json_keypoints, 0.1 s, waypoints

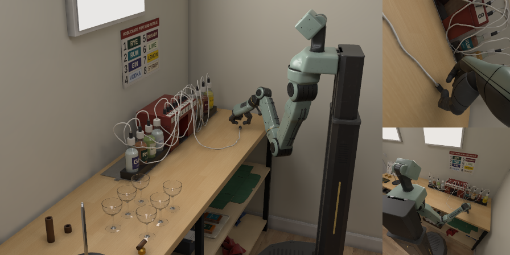R 401 -487 31, 3 -43 -90, 100 6 0, 12, tips 23 34 129, 24 78 130, 8 52 89, -13 48 80. Base. Camera 155 2368 1125, 17 -91 -37, -98 -19 0
{"arm": {"points": [398.0, -434.5, 139.5, 385.1, -487.7, 31.5, 416.9, -485.7, 31.4], "thumb": [22.5, 34.3, 128.8], "index": [23.6, 78.2, 130.4], "middle": [8.2, 52.3, 89.3], "ring": [-13.4, 48.2, 79.9]}, "base": [0.0, 0.0, 0.000]}

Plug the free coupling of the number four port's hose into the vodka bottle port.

{"arm": {"points": [399.0, -435.9, 114.0, 386.4, -489.3, 6.1, 417.9, -487.3, 6.1], "thumb": [22.5, 34.5, 128.1], "index": [23.6, 78.2, 130.3], "middle": [8.2, 52.3, 89.2], "ring": [-13.4, 48.2, 80.0]}, "base": [0.4, 0.0, -0.001]}
